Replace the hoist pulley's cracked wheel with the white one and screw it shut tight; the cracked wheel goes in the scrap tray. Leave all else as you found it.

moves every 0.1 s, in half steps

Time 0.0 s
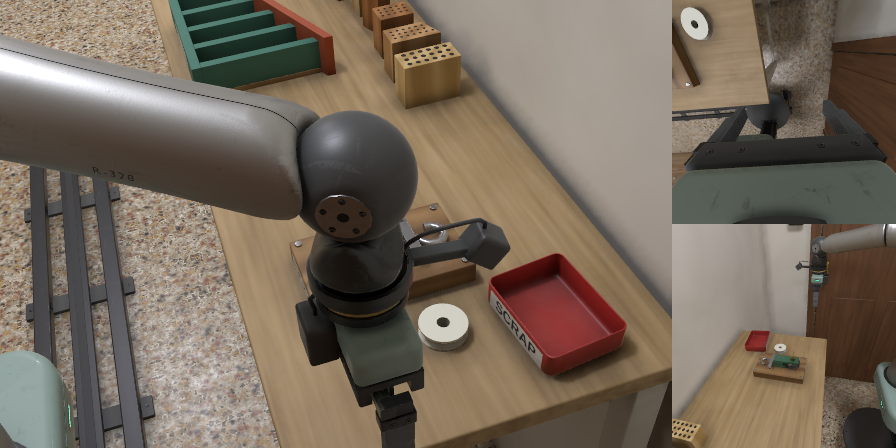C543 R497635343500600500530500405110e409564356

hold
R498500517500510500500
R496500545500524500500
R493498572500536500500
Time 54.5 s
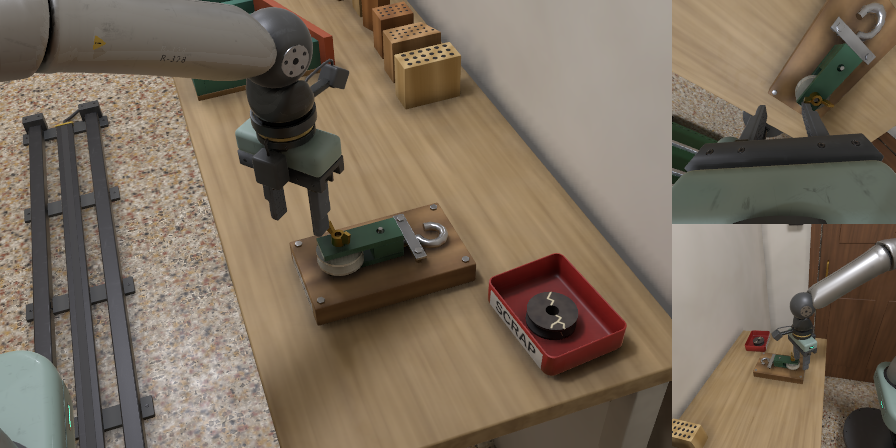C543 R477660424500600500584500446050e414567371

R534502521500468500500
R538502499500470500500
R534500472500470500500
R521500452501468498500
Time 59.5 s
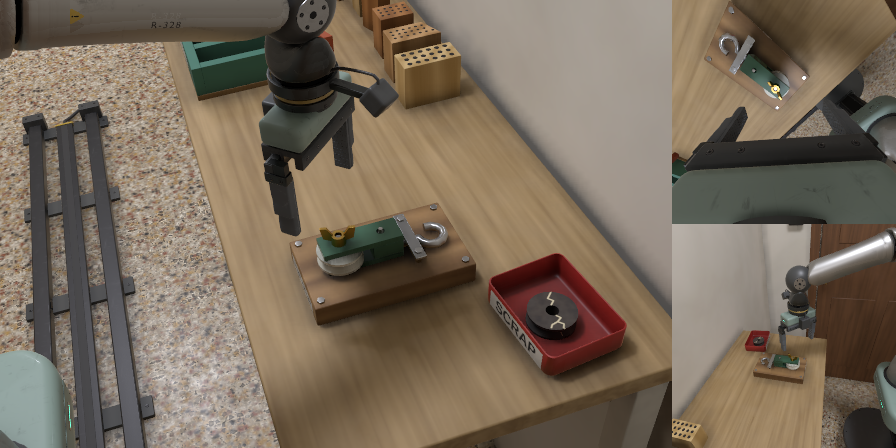C543 R483642416500600500454500411110e409565371

R450432471
R455450473
R474474485
hold
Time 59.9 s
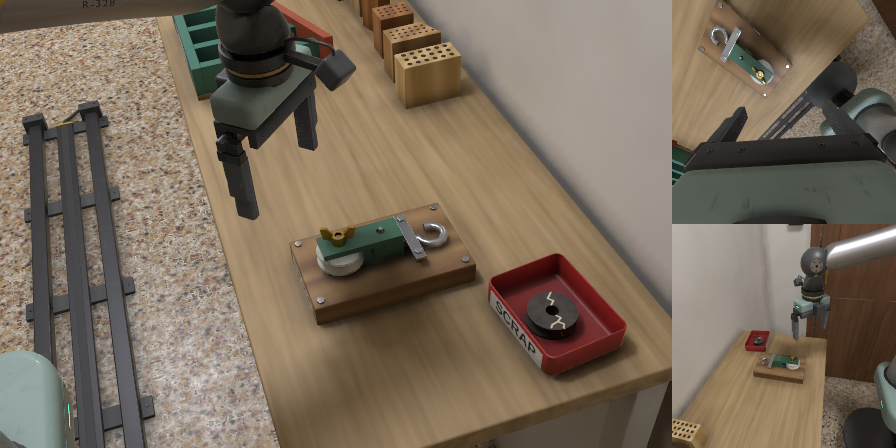C543 R475632411500600500454500411110e398562365

hold
R500500500
hold
hold
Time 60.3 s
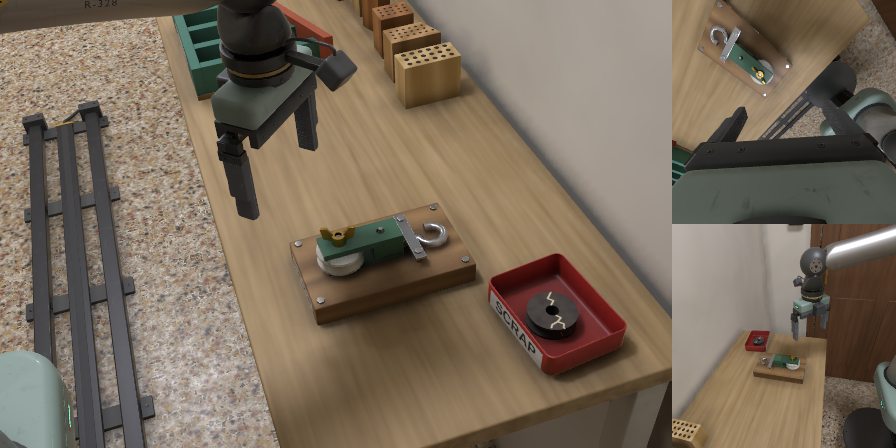C543 R476633411500600500454500411110e399562365

hold
hold
hold
hold
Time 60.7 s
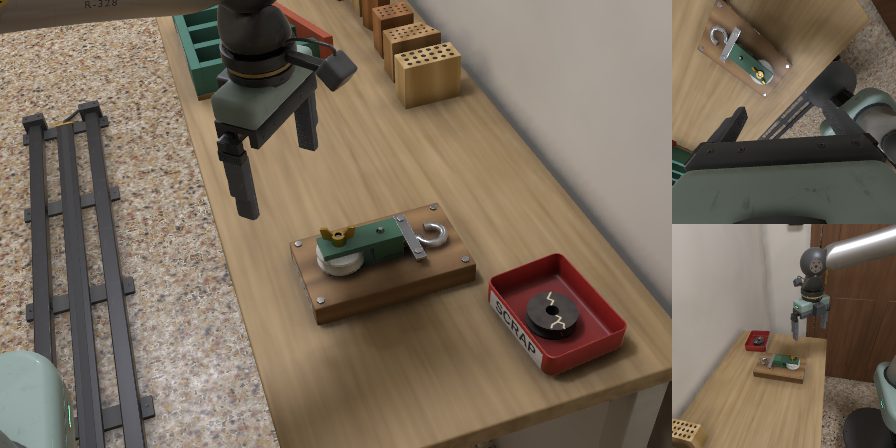C543 R476633411500600500454500411110e399562365

done
